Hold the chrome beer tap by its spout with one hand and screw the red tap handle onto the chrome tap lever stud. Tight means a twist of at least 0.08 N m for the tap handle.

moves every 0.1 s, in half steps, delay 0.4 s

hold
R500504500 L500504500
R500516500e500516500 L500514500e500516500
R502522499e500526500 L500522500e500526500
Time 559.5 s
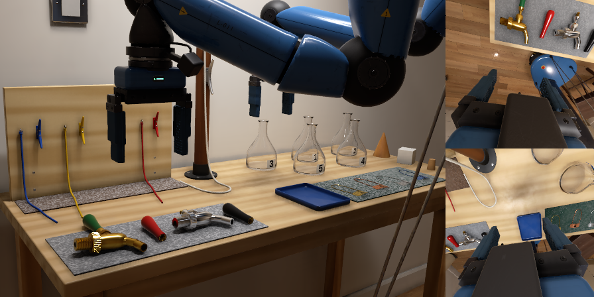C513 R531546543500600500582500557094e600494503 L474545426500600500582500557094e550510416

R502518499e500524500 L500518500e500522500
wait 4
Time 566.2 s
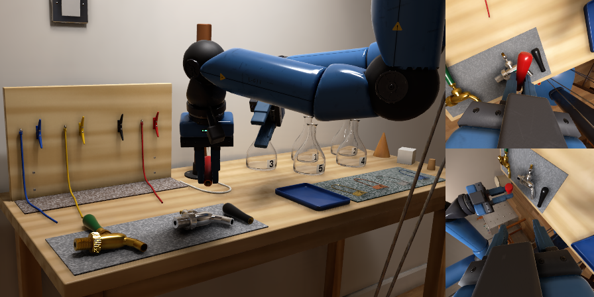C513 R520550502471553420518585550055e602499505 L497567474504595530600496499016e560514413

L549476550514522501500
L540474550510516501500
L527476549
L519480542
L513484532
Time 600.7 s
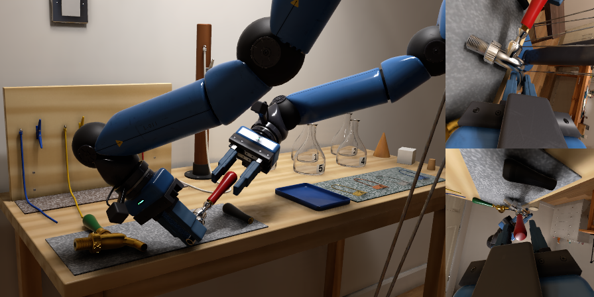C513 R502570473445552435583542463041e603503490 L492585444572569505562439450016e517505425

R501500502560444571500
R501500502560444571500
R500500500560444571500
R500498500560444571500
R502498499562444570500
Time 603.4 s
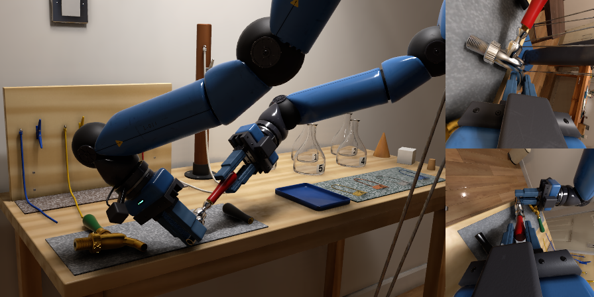C513 R503570473445552435441420486024e603503490 L492585444572569505562439450016e517505425

R500500500440556429500
R502500499440556429500
R502500499440556429500
R502500499440556429500
R502500499440556429500
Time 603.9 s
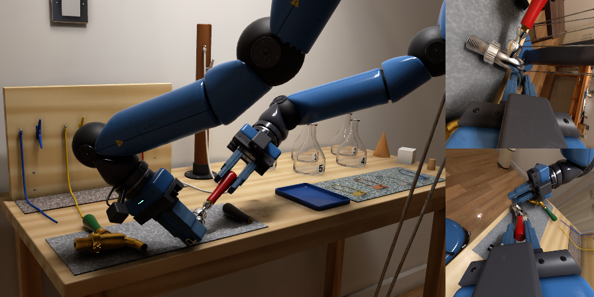C513 R503570473445552435419448527023e603503490 L492585444572569505562439450016e517505425

R502500499438556430500
R502500499437556428500
R502500499437556428500
R501500497438554430500
R501500497438554430500
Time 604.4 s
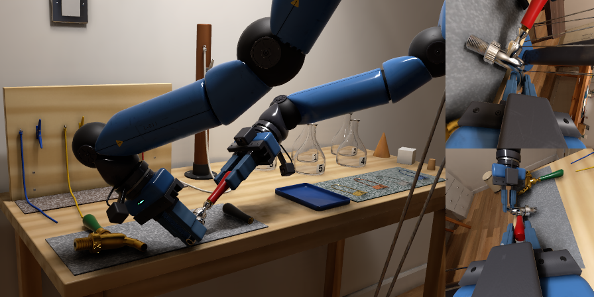C513 R502570473444553436443532576023e604504490 L492585444572569505562439450016e517505425

R501498497437556428500
R501498497440556429500
R499498498440556429500
R499500498438556430500
R500500500438558430500
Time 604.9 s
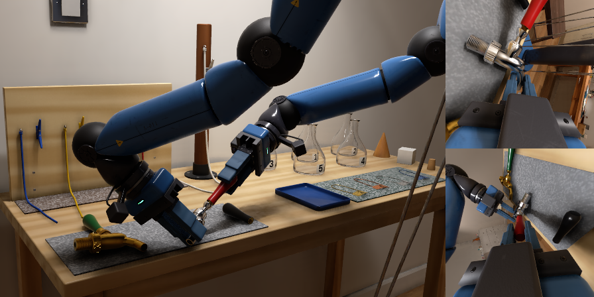C513 R503570473445553435523584549023e603503490 L492585444572569505562439450016e517505425

R502500499440558429500
R501500497440556429500
R499500498440556429500
R499500498439556427500
R499500498439556427500
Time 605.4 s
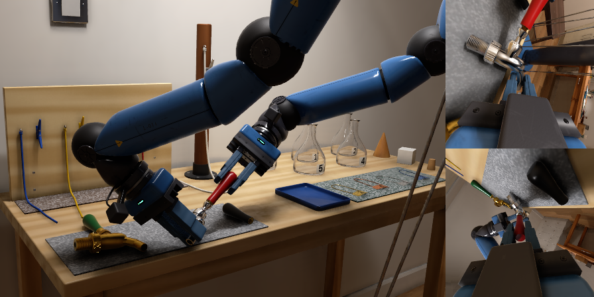C513 R503570473445552435581552474023e603503490 L492585444572569505562439450016e517505425

R501500497440556429500
R501500497440556429500
R501500497438556430500
R499500498438556430500
R499500498440556429500
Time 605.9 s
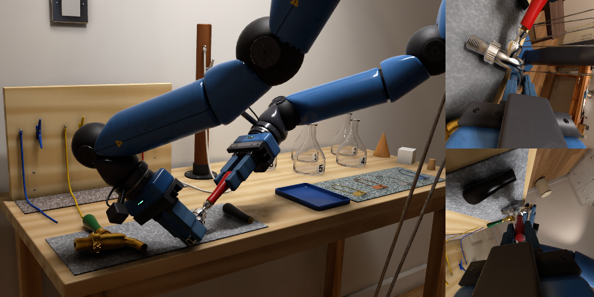C513 R502570473445552435558468425023e603503490 L492585444572569505562439450016e517505425

R499500498452542445500
R499500498477520474500
hold
hold
R500500500500500500517
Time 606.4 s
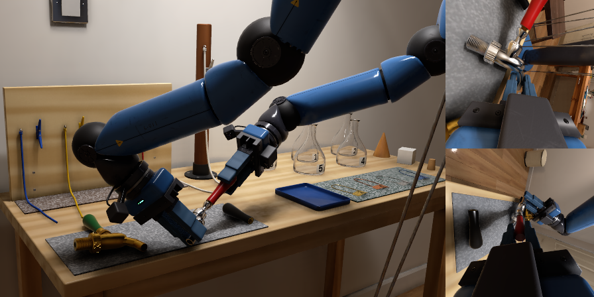C513 R502570473445552435480416450023e603503490 L492585444572569505562439451016e517505425

hold
hold
hold
R500500500506496506500
R502500499526476531500
R502500499549454557500
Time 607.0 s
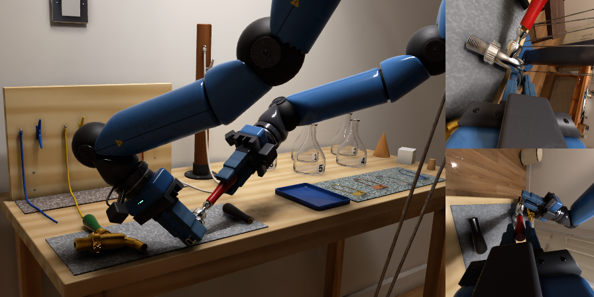C513 R502570473445552435472415456031e603503490 L492585444572569505562439451016e517505425

R500498500559446570500
R500498500561444573500
R502500499560444571500
R500500500560444571500
R500498500560442571500
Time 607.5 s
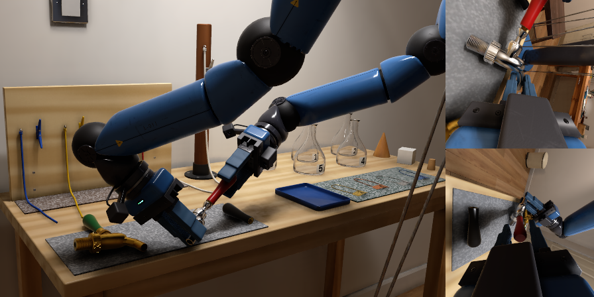C513 R502571473445552435500422438040e603503490 L492585444572569505562439450016e517505425

R501498502560444571500
R501500502561444573500
R502500499561444573500
R500498500562444570500
R500500500562444570500
